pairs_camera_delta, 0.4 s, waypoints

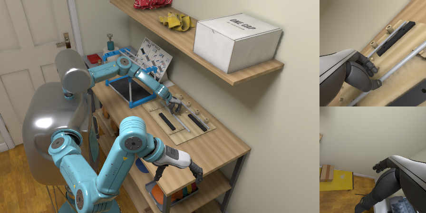R 50 206 725, 5 78 62, 100 -3 -4, 96, tips 15 -12 123, 21 106 124, 4 106 125. L 102 36 1678, -4 78 62, -86 29 -42, 20, tips 15 -29 124, 22 -64 125, 4 -64 125. Base. Camera 1122, 4 -78 -62

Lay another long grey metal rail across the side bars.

R: position x=+0 y=+0 z=+0 | L: position x=-1 y=+24 z=+19 grip=-1 thumb thumb_x=+0 thumb_y=+0 thumb_z=+0 index index_x=+0 index_y=+0 index_z=+0 middle middle_x=+0 middle_y=+0 middle_z=+0 | base forward=+0 left=+0 turn_left=+0.0
